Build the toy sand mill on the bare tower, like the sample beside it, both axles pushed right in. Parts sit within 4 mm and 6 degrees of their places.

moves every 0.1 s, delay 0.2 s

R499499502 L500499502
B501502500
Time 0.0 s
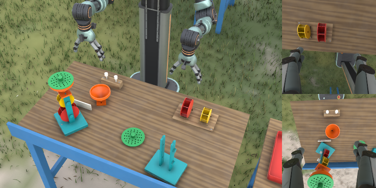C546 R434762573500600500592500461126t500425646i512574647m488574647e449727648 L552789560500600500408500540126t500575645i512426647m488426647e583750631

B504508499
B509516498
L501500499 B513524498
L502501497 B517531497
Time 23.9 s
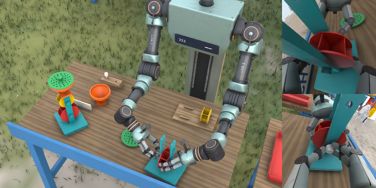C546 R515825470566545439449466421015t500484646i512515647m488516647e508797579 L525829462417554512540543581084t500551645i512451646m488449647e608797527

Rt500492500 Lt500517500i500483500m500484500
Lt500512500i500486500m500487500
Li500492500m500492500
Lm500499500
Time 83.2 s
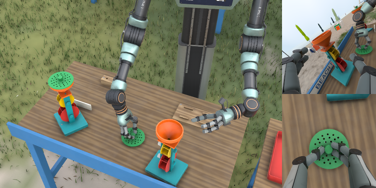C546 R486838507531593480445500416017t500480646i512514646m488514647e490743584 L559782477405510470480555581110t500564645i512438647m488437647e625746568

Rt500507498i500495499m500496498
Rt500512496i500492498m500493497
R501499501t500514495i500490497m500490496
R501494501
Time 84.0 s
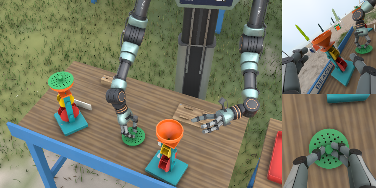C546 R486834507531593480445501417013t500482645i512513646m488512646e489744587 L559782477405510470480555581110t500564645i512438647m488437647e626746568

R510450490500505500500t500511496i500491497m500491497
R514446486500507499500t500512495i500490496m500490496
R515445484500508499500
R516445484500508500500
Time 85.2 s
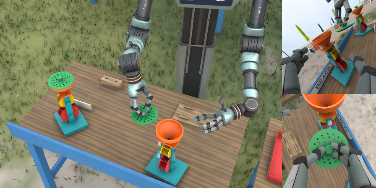C546 R502770489524593471423500436013t500483645i512512646m488512646e496744580 L559782477405510470480555581110t500564645i512438647m488437647e626746568

R532479466500489500500
R535489462500484500500
R534495463500484500500
R529500468499486500500
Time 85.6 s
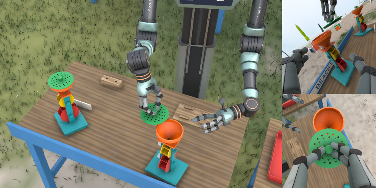C546 R514760475528593475431501427013t500483645i512512646m488512646e507737562 L560782477405510470480555581110t500564645i512438647m488437647e625746568

R525502474499489500500
R517503483499493500500
R510501490499497500500
R505500496t500510497i500492497m500492497
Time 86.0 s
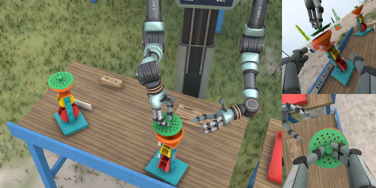C546 R524761463531593480444501417013t500483645i512512646m488512646e513729552 L560782477405510470480555581110t500564645i512438647m488437647e626746568

R501499499500500500500t500508497i500493497m500494497
R499499501500500500500m500494498
R499499502
hold
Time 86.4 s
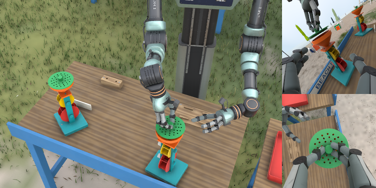C546 R526761462531593480445501416013t500482645i512512646m488512646e514728550 L560782477405510470480555581110t500564645i512438647m488437647e626746568

hold
R500500501500499501500
R500501501500497502500
R500502502499495503500
R500504502499494503500
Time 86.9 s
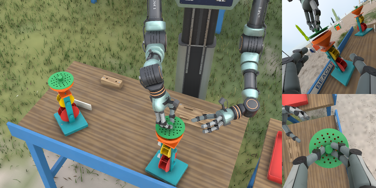C546 R526761462531593480446500416013t500482645i512512646m488512647e514728550 L560782477405510470480555581110t500564645i512438647m488437647e626746568

R500505502499495503500
R500505502500497502500
R500505502
R500504501
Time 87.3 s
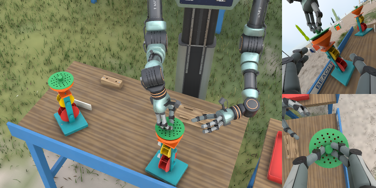C546 R525763462528594481452497412013t500482645i512512646m488512647e515728550 L560782477405510470480555581110t500564645i512438647m488437647e626746568

R500503501
R500501501
hold
hold
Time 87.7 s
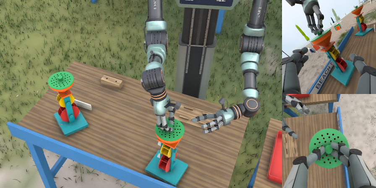C546 R525765462528594482452497412013t500482645i512512646m488512647e515728551 L560782477405510470480555581110t500564645i512438647m488437647e626746568

Rt500504499i500496499m500497499
Rt500500501i500499500m500499500
R500500501t500498500i500502500m500502500
Rt500497500i500503500m500503500
Rt500497499i500504500m500504500
Rt500492500i500510500m500512500
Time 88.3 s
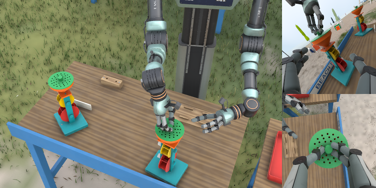C546 R525766462528594482452497412016t500480646i512514646m488513647e515728551 L560782477405510470480555581110t500564645i512438647m488437647e626746568

Rt500485500i500517500m500523500 L500499501
Rt500480500i500522500m500529499
Rt500486500m500529498
Rm500522497
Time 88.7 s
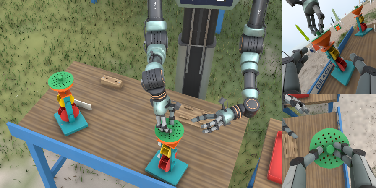C546 R525766462528594482452497412040t500470646i512526647m488527647e515728551 L560782477405510470480555581110t500564645i512438647m488437647e626746568

Ri500505500m500505500
Rm500494501
R500497502m500490502
R499493503
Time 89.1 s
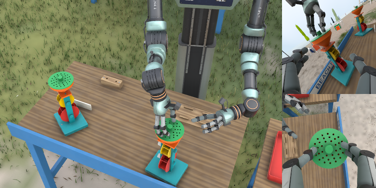C546 R525766462528594482452497412068t500459646i512539647m488549645e515728551 L560782477405510470480555581110t500564645i512438647m488437647e626746568

R496486504
R493477505
R490468507
R488462508
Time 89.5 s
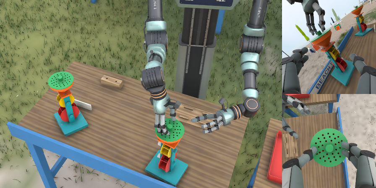C546 R525762463528594482452497412064t500459646i512540647m488541646e514728550 L560782477405510470480555581110t500564645i512438647m488437647e626746568

R489463508
R493472506
R496484504
R498493502
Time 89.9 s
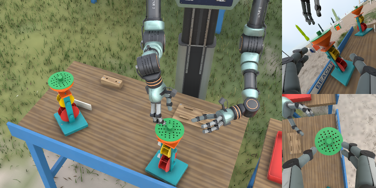C546 R520748466528594481452497412064t500459646i512540647m488540647e511726548 L560782477405510470480555581110t500564645i512438647m488437647e626746568

hold
hold
hold
hold
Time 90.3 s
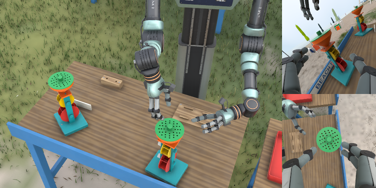C546 R519746466528594482452497412064t500459646i512540647m488540647e511726548 L560782477405510470480555581110t500564645i512438647m488437647e626746568

hold
hold
hold
hold
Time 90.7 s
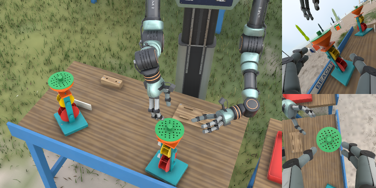C546 R519746466528594482452497412064t500459646i512540647m488540647e511726548 L560782477405510470480555581110t500564645i512438647m488437647e626746568

hold
hold
hold
hold
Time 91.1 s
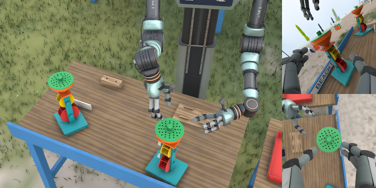C546 R519746466528594482452497412064t500459646i512540647m488540647e511726548 L560782477405510470480555581110t500564645i512438647m488437647e626746568

done
